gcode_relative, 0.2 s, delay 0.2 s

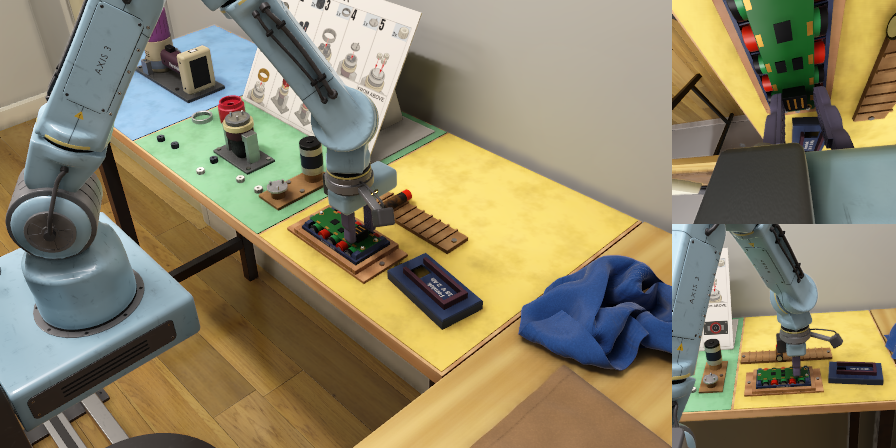R 399 -237 887, 0 0 -100, 100 2 0, 30. Camera -147 -903 1549, 49 63 -60, 76 -65 -6

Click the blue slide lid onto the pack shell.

G91 G1 X-1.2 Y-0.4 Z12.9 A0.0 B0.0 C0.0 S29.1
